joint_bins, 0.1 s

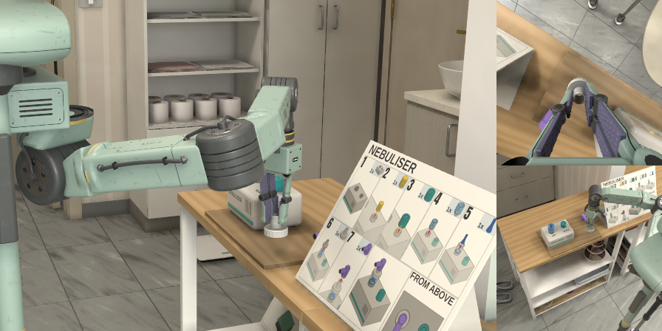R joints 61 101 -80 114 -76 94 -151, 663 -20 92, 0 0 -100, -43 90 0, 20. Torso joints 589. Camera -118 -1419 624, 44 86 -26, 89 -45 2

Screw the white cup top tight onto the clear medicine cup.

119 132 132 121 132 131 127 30 128
